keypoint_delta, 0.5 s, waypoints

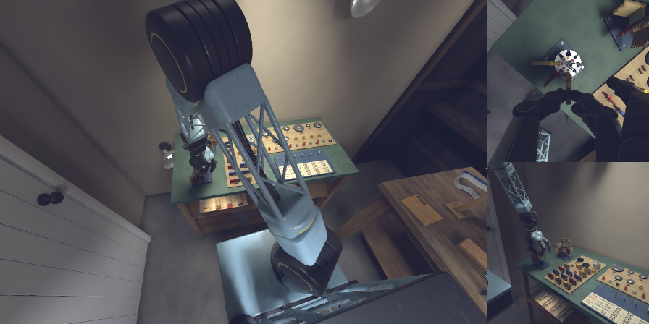R -208 762 548, -4 99 16, 58 -10 81, 3, tips 0 -13 176, 30 79 178, 0 13 179, -30 19 178. Camera 904, 0 79 62, 100 0 0

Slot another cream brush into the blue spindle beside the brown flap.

R500505501504500504499501496t500511495i500501500m500486494r500500500
